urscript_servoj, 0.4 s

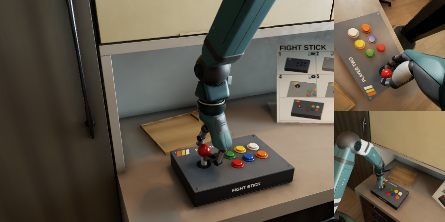R joints 10 35 110 34 170, 546 -96 100, 61 0 -80, -80 0 -61, 27, tips 15 24 124, 24 66 125, 6 68 125. Torso joints 616. Camera 78 362 519, 73 -53 -42, -60 -80 -4
servoj([0.1772, 0.6137, 1.9226, 0.6001, 2.9699])
rq_move(182)
set_thumb([0.015, 0.024, 0.124])
set_index([0.024, 0.066, 0.125])
set_middle([0.006, 0.068, 0.125])
set_torso([0.616])

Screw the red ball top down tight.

servoj([0.2252, 0.6199, 1.9104, 0.6115, 2.3691])
rq_move(159)
set_thumb([0.015, 0.020, 0.125])
set_index([0.024, 0.071, 0.125])
set_middle([0.006, 0.072, 0.125])
